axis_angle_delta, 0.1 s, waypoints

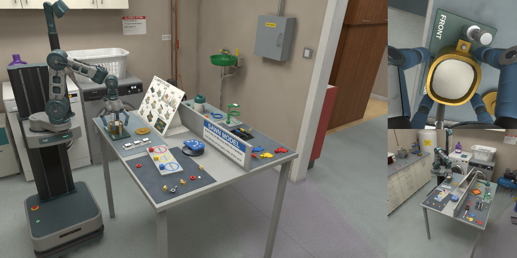R 300 368 948, -1 0 -100, 49 87 -1, 98, tips 0 -58 157, 60 0 158, 0 59 157, -60 0 157. Base. Camera 1830 -101 1667, -74 51 -44, 55 83 3

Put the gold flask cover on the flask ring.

position: 0.1 0.2 3.9; rotation: -0.11 -0.69 -0.71 0.7; gripper: 10.0; thumb: 0.0 -0.1 0.1; index: 0.0 0.0 0.0; middle: 0.0 0.1 0.0; ring: 0.1 0.0 0.0
base: 0.0 0.0 0.0
